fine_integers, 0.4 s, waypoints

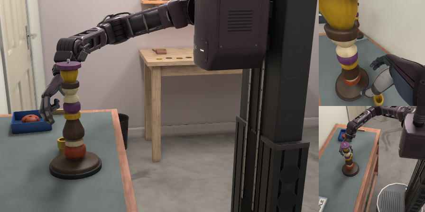R 494 -30 1004, -29 37 -88, 90 42 -13, 61, tips 13 3 105, 20 76 106, 6 75 105, -8 34 55, -18 33 50. Base. Camera 477 1033 1359, -22 -93 -30, -97 23 0
49437,-3033,100441,-14714,-22270,-2027,6058,1308,261,10468,2006,7612,10562,577,7546,10539,-828,3404,5514,-1802,3272,4986,0,0,0

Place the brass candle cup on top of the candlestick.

49886,-7981,95089,-18138,-25143,-3,6049,1313,270,10470,2010,7606,10565,591,7591,10522,-830,3403,5481,-1803,3276,4930,-9,-4,0
